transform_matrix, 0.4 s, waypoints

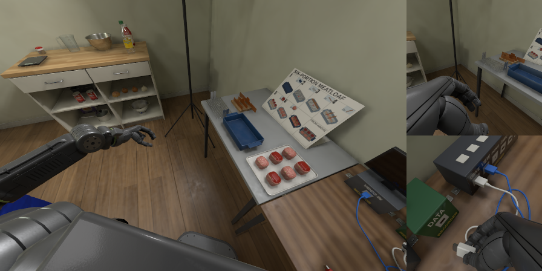R 294 -630 58, 78 1 -63, -48 -64 -60, 4, tips 12 28 104, 20 45 106, 5 44 106, -8 34 49, -15 29 51. L 409 310 205, 14 -64 -75, -97 -25 4, 27, tips 12 -19 105, 20 -59 105, 5 -59 105, -8 -34 55, -18 -33 50. Base. Camera 127 19 637, 63 16 -76, 25 -97 0
right matrix: 0.414 -0.477 0.775 0.294 -0.766 -0.643 0.013 -0.630 0.492 -0.599 -0.631 0.058; gripper: 0.004; thumb: 0.012 0.028 0.104; index: 0.020 0.045 0.106; middle: 0.005 0.044 0.106; ring: -0.008 0.034 0.049; little: -0.015 0.029 0.051
left matrix: 0.215 -0.967 0.137 0.409 -0.725 -0.252 -0.641 0.310 0.655 0.039 -0.755 0.205; gripper: 0.027; thumb: 0.012 -0.019 0.105; index: 0.020 -0.059 0.105; middle: 0.005 -0.059 0.105; ring: -0.008 -0.034 0.055; little: -0.018 -0.033 0.050
base: 0.000 0.000 0.000

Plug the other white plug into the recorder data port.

right matrix: 0.136 -0.287 0.948 0.292 -0.957 -0.285 0.051 -0.640 0.255 -0.915 -0.313 0.060; gripper: 0.000; thumb: 0.020 0.071 0.076; index: 0.015 0.022 0.093; middle: 0.003 0.022 0.090
left matrix: 0.216 -0.967 0.137 0.408 -0.725 -0.253 -0.641 0.310 0.654 0.039 -0.755 0.205; thumb: 0.012 -0.019 0.104; middle: 0.005 -0.060 0.105; ring: -0.008 -0.034 0.054
